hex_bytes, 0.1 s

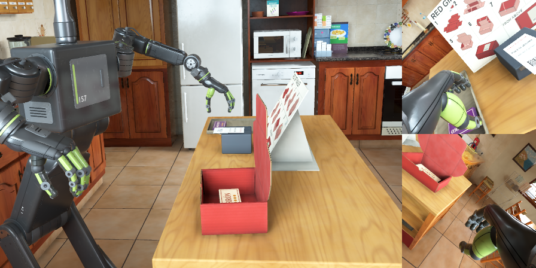R -264 310 781, 15 99 2, 99 -15 5, 34, tips 15 23 124, 20 72 126, 4 72 126, -13 72 121, -27 74 109. L 60 402 1835, 1 100 0, -100 1 9, 69, tips 15 -5 125, 21 -89 125, 4 -89 125, -13 -89 122, -27 -90 109. Base. Camera 518, -1 27 96, 100 4 0

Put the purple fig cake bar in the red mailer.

8068017FD7FD7FA7FFA608008008008008008008008008008008008008008008006D28108107FD813805469800800800800800800800800800800800800800800800800800800
